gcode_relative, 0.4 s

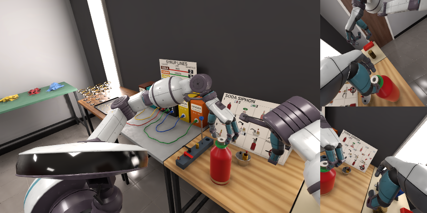R 668 -226 1155, 13 7 -99, 99 1 13, 33, tips 24 22 137, 24 95 139, 9 54 93. L 684 -8 1105, 0 -3 -100, -1 100 -3, 43, tips 22 -26 153, 30 -89 155, 6 -89 154. Base. Camera 117 -340 1577, 55 72 -43, 76 -65 -11

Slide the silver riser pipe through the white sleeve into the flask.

T1 G91 G1 X0.0 Y0.0 Z0.0 A0.0 B0.0 C0.0 S33.0
T2 G91 G1 X9.2 Y15.4 Z43.8 A0.0 B0.0 C0.3 S35.7
T2 M100 (thumb) 0.1 -4.4 -0.5
T2 M100 (index) 0.0 2.8 -0.5
T2 M100 (middle) 0.0 1.3 0.0
